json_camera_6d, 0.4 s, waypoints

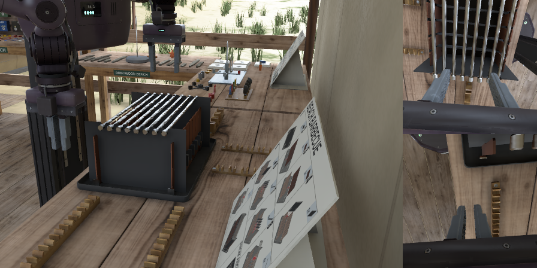R -305 21 845, -2 94 34, 98 9 -19, 12. L -105 -190 1113, -2 94 34, -98 -8 19, 59. Base. Camera 457, 2 -94 -34
{"right": {"position": [-0.305, 0.021, 0.845], "rotation": [0.206, -0.330, 0.921, 0.978, 0.089, -0.187], "gripper": 0.012}, "left": {"position": [-0.105, -0.190, 1.113], "rotation": [-0.205, 0.328, -0.922, -0.979, -0.083, 0.188], "gripper": 0.059}, "base": [0.000, 0.000, 0.000]}

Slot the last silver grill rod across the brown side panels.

{"right": {"position": [-0.305, 0.021, 0.845], "rotation": [0.206, -0.330, 0.921, 0.978, 0.089, -0.187], "gripper": 0.012}, "left": {"position": [-0.105, -0.191, 1.116], "rotation": [-0.204, 0.331, -0.921, -0.979, -0.086, 0.186], "gripper": 0.060}, "base": [0.000, 0.000, 0.000]}
